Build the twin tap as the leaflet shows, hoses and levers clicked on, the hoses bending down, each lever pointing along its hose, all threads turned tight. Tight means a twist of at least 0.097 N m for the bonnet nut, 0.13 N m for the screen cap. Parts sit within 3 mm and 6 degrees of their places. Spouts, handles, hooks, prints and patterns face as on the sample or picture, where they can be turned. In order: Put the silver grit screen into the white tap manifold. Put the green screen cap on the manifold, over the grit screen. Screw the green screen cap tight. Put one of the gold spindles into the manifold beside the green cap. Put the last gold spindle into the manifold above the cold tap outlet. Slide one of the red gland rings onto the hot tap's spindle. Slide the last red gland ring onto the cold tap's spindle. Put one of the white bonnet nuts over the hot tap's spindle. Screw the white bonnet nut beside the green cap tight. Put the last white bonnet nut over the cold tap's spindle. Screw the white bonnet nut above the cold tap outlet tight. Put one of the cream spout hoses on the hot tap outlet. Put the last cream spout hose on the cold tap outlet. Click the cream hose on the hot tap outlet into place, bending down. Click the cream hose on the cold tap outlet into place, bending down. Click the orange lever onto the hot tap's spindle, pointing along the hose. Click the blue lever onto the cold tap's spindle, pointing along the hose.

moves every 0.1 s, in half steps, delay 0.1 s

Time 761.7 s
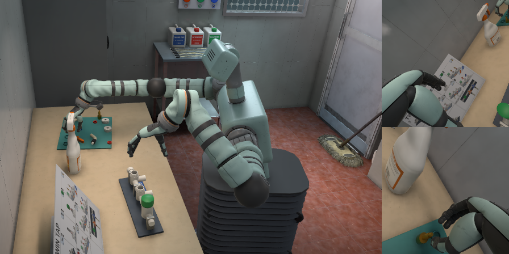C529 R388721607500600500422500437024t512521604i520557605m505558605e475679647 L481658485501600500600499503081t513510603i518411604m503410605e553653446

R506532501
R504522502
R504510502
hold
hold
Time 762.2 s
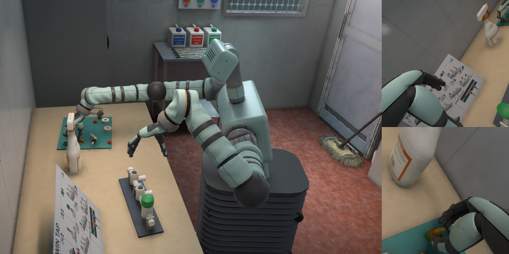C529 R389729607500600500422500437024t512521604i520557605m505558605e475683647 L481658485501600500600499503081t513510603i518411604m503410605e553653446

hold
Rt500504500i500495500m500495500
hold
Rt500504500i500495500m500495500
Rt500503500i500495500m500495500
Rt500503500i500495500m500495500
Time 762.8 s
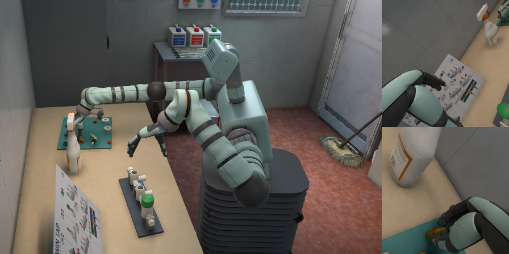C529 R389729607500600500422500437015t513525604i520552605m505553605e475683647 L481658485501600500600499503081t513510603i518411604m503410605e553653446

Rt500503501i500494500m500495500
Rt500503501i500494500m500495500
R504498502t500504500i500494500m500495500
Rt500506500m500495500
Rt500504499m500499499
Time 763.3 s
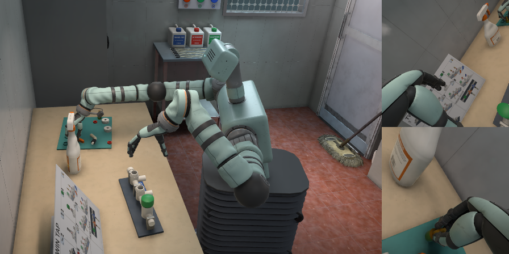C529 R389729607500600500422500437004t513528605i520545606m505546606e475683647 L481658485501600500600499503081t513510603i518411604m503410605e553653446

Rt501508497i499497498m500498498
Rt501510496i499496497m500497497
Ri499496498
Ri499495498m499495498
hold
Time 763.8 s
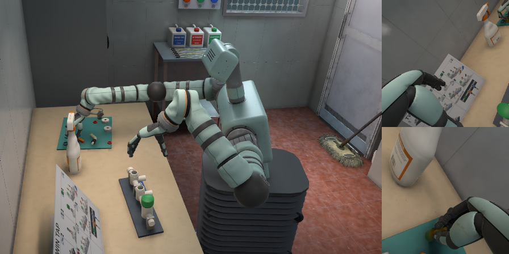C529 R389729607500600500422500437002t513531604i521544605m506546605e475683647 L481658485501600500600499503081t513510603i518411604m503410605e553653446

hold
R504490502
R504480502
R504464502
R506448501
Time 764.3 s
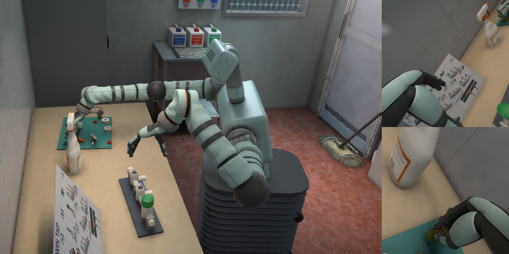C529 R389726607500600500422500437001t513531604i521543605m505545605e475682647 L481658485501600500600499503081t513510603i518411604m503410605e553653446

R510430497500498500500
R515416491500496500500
R524410480500494500500e497458508
R532408471500492500500e499456508
R539410465500490500500
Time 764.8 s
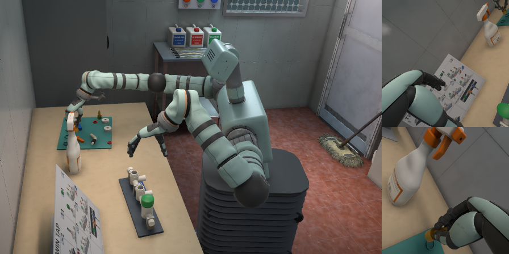C529 R392706604500600500424500434001t513531604i521543605m505546605e474674650 L481658485501600500600499503081t513510603i518411604m503410605e553653446

R545408458500488500500
R546410456500488500500
R546410454498488498500
R546410456498488498500
R546410456500488500500
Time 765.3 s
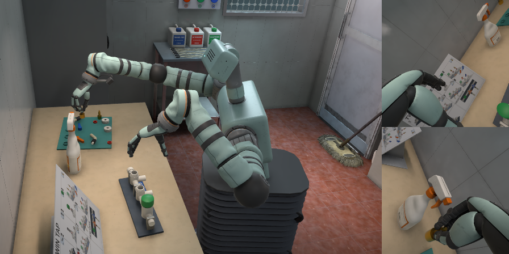C529 R404682592500600500432500427001t513531604i521543605m505546605e474663651 L481658485501600500600499503081t513510603i518411604m503410605e553653446

R546408456500488500500
R546408456500488500500
R546410456500488500500
R546416454498488498500
R548432454498486498500
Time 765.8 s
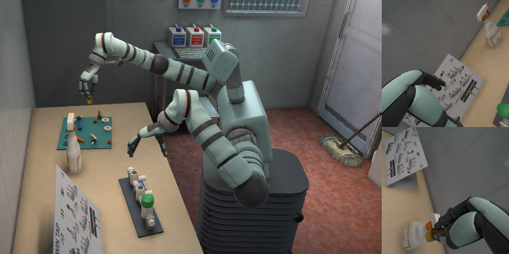C529 R416658579500600500441500419001t513531604i521543605m505546605e475649644 L481658485501600500600499503081t513510603i518411604m503410605e553653446

R552456451500486500500
R556488447500486500500
R557518443500484500500
R559542441500484500500t500507498i498495499m500494497
R561554439498484500500e491530493
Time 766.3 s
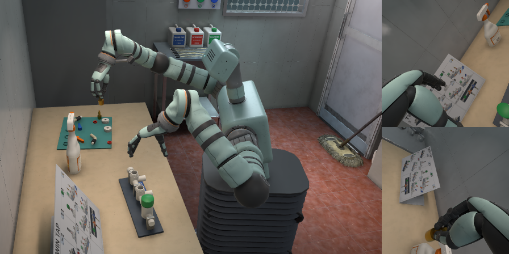C529 R430654563500600501453500412001t513531604i521543605m505545605e476645637 L481658485501600500600499503081t513510603i518411604m503410605e552653446

R563558438498484500500
R565556438500484498500
R563558438500482498500
R561558439498482500500
R563558438498484500500
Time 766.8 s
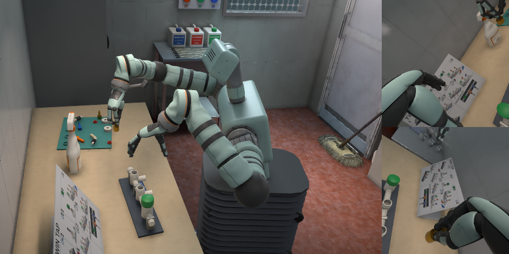C529 R447671546500600500467500406001t513530604i520542606m505545605e474653633 L481658485501600500600499503081t513510603i518411604m503410605e553652446

R563558438500484498500
R563556438500482500500
R563558438500482500500
R559556443498486500500
R552556449498488500500
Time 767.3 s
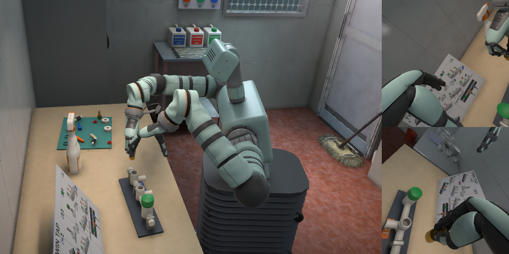C529 R464688528500600501483501402001t513530604i520542606m505545605e475663622 L481658485501600500600499503081t513510603i518411604m503410605e553652446

R539556463498488500500
R528554476500492500500
R517548489
R506540497
R502528502
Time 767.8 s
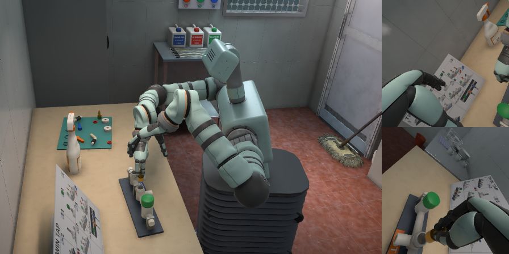C529 R472703520500600501489500401001t513530604i520542606m505545605e476673615 L481658485501600500600499503081t513510603i518411604m503410605e553652446

R502514502
R502504502
hold
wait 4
R500496502
hold
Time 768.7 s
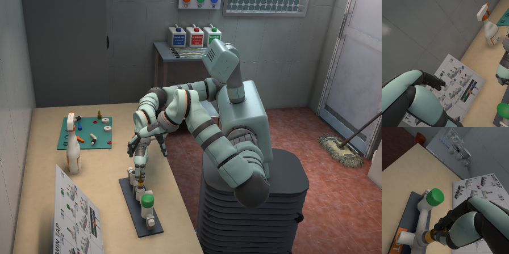C529 R472707520500600500489500401001t513530604i520542606m505545605e477676615 L481658485501600500600499503081t513510603i518411604m503410605e553652446

hold
hold
R502498502
R504500500
R506504499
R504506502498498500500
